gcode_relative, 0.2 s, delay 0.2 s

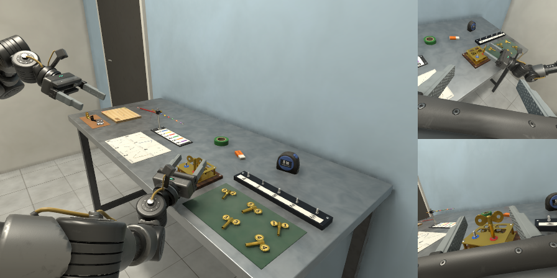R 732 25 88, 78 58 22, 60 -80 -1, 75. L 503 231 259, 69 -57 -45, -63 -78 2, 110. Camera 433 -639 470, 44 81 -39, 88 -48 0

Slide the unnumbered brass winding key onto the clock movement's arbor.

T1 G91 G1 X-14.0 Y-10.6 Z22.6
